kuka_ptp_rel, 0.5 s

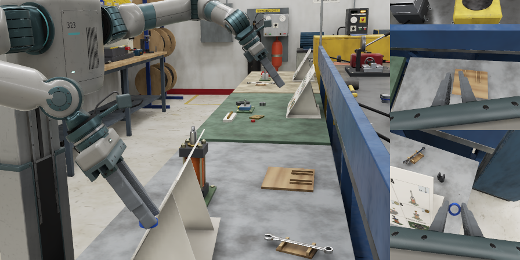R joints 95 85 -113 112 -104 41 13, 574 -496 218, 51 18 -84, 33 -94 1, 32. L joints 114 67 -120 121 -122 70 81, 629 440 334, 54 20 -82, 34 -94 0, 20. Torso joints 831. Base. Camera 937 -1200 561, -35 91 -23, 94 35 -3

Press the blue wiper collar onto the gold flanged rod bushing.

R: PTP_REL {A1 5.75, A2 0.65, A3 9.02, A4 3.23, A5 6.02, A6 13.61, A7 0.36}
R: GRIP(0.0)
L: PTP_REL {A1 -0.03, A2 -0.03, A3 -0.01, A4 -0.08, A5 0.02, A6 -0.05, A7 -0.03}
